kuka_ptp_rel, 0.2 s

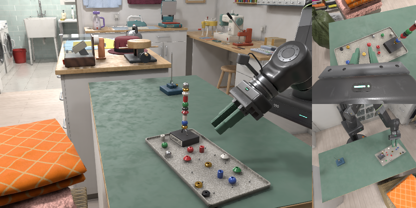R joints -31 51 86 -75 38 -68, 697 212 116, 67 -28 -69, -36 -93 3, 26. Torso joints 434. Base. Camera 1128 736 407, -42 -84 -34, -89 45 0

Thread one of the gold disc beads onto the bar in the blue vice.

PTP_REL {A1 0.01, A2 1.23, A3 -1.71, A4 0.03, A5 -1.57, A6 -0.56}
